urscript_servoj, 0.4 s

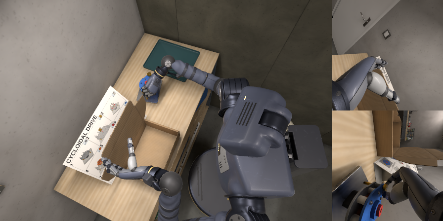R joints -4 31 28 103 79 -77 -115, 491 -409 104, 74 -7 -67, 9 100 0, 8, tips 15 30 124, 16 63 125, 7 44 67, -10 40 59, -21 39 53. L joints 46 11 -35 140 8 -96 132, 491 7 448, 54 -84 -5, -80 -53 27, 96, tips 15 12 123, 21 -106 124, 4 -106 125, -13 -107 122, -28 -104 102. Torso joints 743. Base. Camera 232 179 1198, 11 -39 -91, -99 -3 -11
servoj([-0.0663, 0.5404, 0.4920, 1.8000, 1.3723, -1.3463, -2.0041]) # right
rq_move(234) # right
set_thumb([0.015, 0.030, 0.124]) # right
set_index([0.016, 0.063, 0.125]) # right
set_middle([0.007, 0.044, 0.067]) # right
set_ring([-0.010, 0.040, 0.059]) # right
set_little([-0.021, 0.039, 0.053]) # right
servoj([0.8064, 0.1983, -0.6085, 2.4380, 0.1378, -1.6736, 2.3101]) # left
rq_move(0) # left
set_thumb([0.015, 0.012, 0.123]) # left
set_index([0.021, -0.106, 0.124]) # left
set_middle([0.004, -0.106, 0.125]) # left
set_ring([-0.013, -0.107, 0.122]) # left
set_little([-0.028, -0.104, 0.102]) # left
set_torso([0.743])
set_base([0.000, 0.000, 0.0000])

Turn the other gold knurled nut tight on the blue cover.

servoj([-0.1077, 0.4827, 0.4986, 1.9035, 1.2222, -1.2533, -1.8448]) # right
rq_move(255) # right
set_thumb([0.020, 0.068, 0.106]) # right
set_index([0.022, 0.028, 0.106]) # right
set_middle([0.007, 0.044, 0.063]) # right
set_ring([-0.010, 0.041, 0.057]) # right
set_little([-0.021, 0.040, 0.052]) # right
servoj([0.8070, 0.1975, -0.6095, 2.4386, 0.1368, -1.6748, 2.3103]) # left
set_base([0.000, 0.000, 0.0001])
